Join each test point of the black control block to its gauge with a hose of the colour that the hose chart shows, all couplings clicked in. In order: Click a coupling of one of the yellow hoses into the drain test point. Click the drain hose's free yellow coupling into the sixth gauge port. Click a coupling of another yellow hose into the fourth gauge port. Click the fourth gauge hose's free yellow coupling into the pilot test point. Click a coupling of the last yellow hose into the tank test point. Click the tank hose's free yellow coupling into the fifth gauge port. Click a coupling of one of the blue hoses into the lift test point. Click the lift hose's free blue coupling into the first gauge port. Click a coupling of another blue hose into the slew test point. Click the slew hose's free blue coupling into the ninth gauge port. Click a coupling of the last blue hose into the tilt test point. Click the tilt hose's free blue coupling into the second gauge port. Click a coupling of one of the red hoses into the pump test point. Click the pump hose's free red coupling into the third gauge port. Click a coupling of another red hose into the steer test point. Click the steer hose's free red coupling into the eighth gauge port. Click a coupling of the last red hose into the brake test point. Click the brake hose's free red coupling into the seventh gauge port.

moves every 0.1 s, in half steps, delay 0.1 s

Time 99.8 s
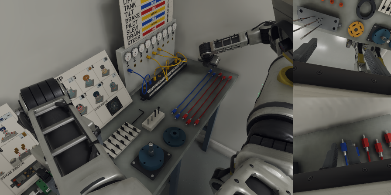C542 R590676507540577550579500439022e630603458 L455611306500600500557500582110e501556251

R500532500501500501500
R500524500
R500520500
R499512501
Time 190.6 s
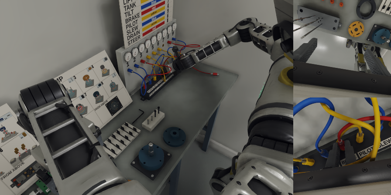C542 R517671494452562562579501561014e604599460 L455611305500600500557500582110e501556251

R513550496
R508534497491500492500
R503518500494500494500
R500506500497500497500
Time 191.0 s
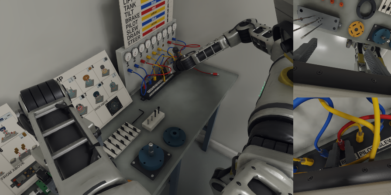C542 R517671493452561563579501561013e604600460 L455611305500600500557500582110e501556251

R497496503499500499500
R497494503
hold
hold
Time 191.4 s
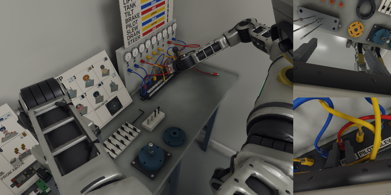C542 R517671493452562562579501561013e605599460 L455611306500600500557500582110e501556251

R500494500500500500510
R506492494500502500509
R517476480
R527464465499500499500e528472506
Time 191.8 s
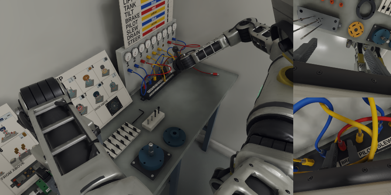C542 R517670493452562562580501560023e605599460 L455610306500600500557500582110e501556251

R537440452496500496500e540460505
R545422440490502493500
R548412438483506492500
R546410442476510493500
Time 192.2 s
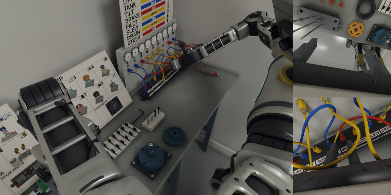C542 R525657483454565560580501560022e614591461 L455610306500600500557500582110e501556251

R542410449467520493500
R538416456460532492500
R539434469459538493500
R545454480463542494500
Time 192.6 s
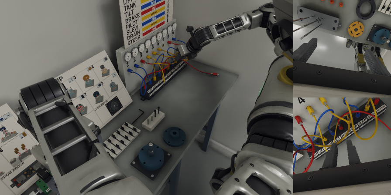C542 R534638472466580550588509546022e622583460 L455611306500600500557500582110e501556251

R552474493467548496500
R558490504473550496500
R564504512479552496500
R568514517482552496500
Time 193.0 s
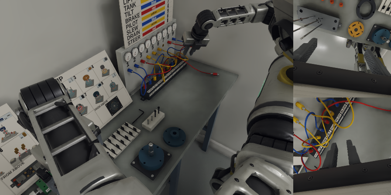C542 R545631470483591537598514511022e626581460 L455611306500600500557500582110e501556251

R572520521486552494500
R575522524489554494500
R579524525491554494500
R586526527493554493500
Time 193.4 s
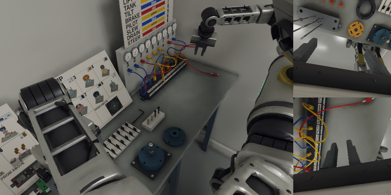C542 R561635474500595530595510470022e633584459 L455611306500600500557500582110e501556251

R595528529493554490500
R601530532494552489500
R605534533496548487500
R606538532496546484500
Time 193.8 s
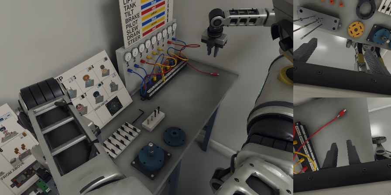C542 R581641481517596521575502434022e643587455 L455611306500600500557500582110e501556251

R593542528497548483500
R575546524499550482500
R554548517501548479500
R537548511504548476500
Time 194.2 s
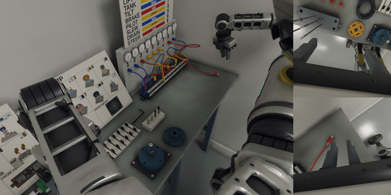C542 R601650487534594509546492411022e648589453 L455611306500600500557500582110e501556251

R523548508506548475500e449498523 Le501500501
R514550506507548473500e436498524
R503548506510546473500
R494550506510542473500
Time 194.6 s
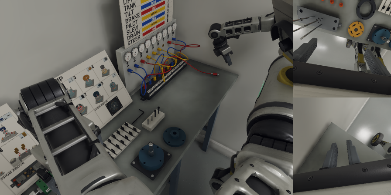C542 R607661489552585497509491401022e638590457 L455611306500600500557500582110e502556251

R472548523510534476500
R451542538510526482500
R441530543507514490500
R448516538
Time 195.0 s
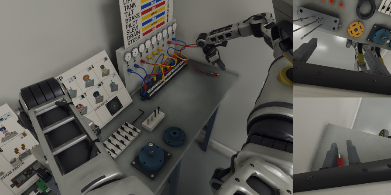C542 R602671493565575486481499402022e615596461 L455611306500600500557500582110e502556251

R470506524
R490502510
hold
hold
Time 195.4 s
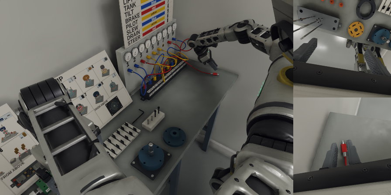C542 R595674499566574486479500402022e603601460 L455611306500600500557500582110e502556251

R500522503501502507500
R501542504503506514500
R503544503503506511500
R501534501
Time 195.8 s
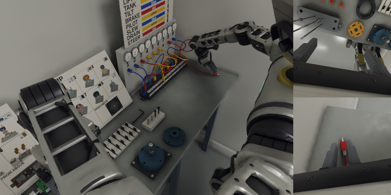C542 R595679499561578485477500403022e604602459 L455611306500600500557500582110e502556251

R499526499500500503500
R499520499
R500512500
hold
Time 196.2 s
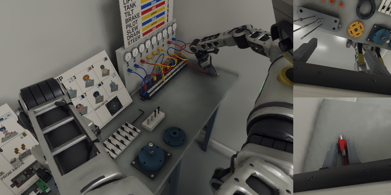C542 R595685499559579485476500403022e603606459 L455611306500600500557500582110e502556251

hold
hold
R500500500500500500478
hold
hold
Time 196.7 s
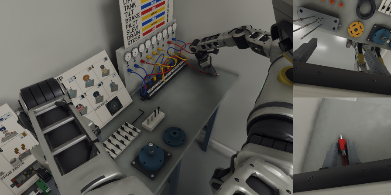C542 R595685499559579485476500403016e602606458 L455611306500600500557500582110e502556251

hold
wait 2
R503474489
R504450473e547448515
R510444450499498501500
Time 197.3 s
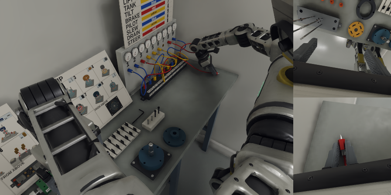C542 R595681498559579486476500403015e605604459 L455611306500600500557500582110e502556251

R512454428
R504446431494490506500
R483422458489474514500
R465402487486460520500
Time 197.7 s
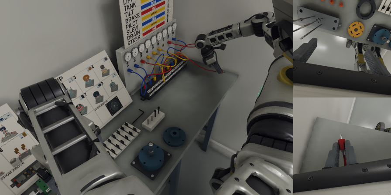C542 R596669484557581488483497401015e620594461 L455611306500600500557500582110e501556251

R453398513486454523500
R449404526486450523500
R449410529487448521500
R451420524489448520500e492472500
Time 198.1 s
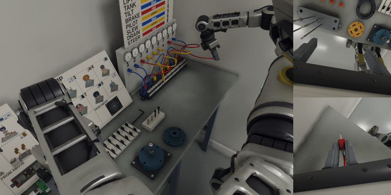C542 R586648487545589497520487403015e627587460 L455611306500600500557500582110e501556251

R453432521490448518500e489472500
R456444521490446518500
R459454519490444516500
R460464517492444514500
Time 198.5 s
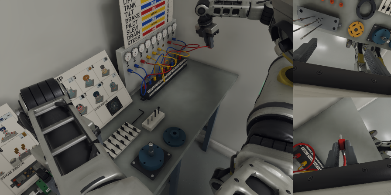C542 R576633492531595505558485420015e625582460 L455611306500600500557500582110e502556251

R460474514494444514500
R462482513494444514500
R466488511496444513500
R466494511499444513500
